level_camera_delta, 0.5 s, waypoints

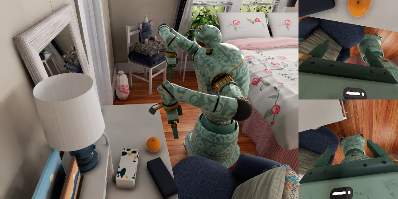R 134 580 1129, 0 100 0, -9 0 100, 110. L 124 633 690, 21 98 1, -1 -1 100, 110. Camera 797, 0 57 82, 100 -1 0

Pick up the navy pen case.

R500500500 L489523417508545513497
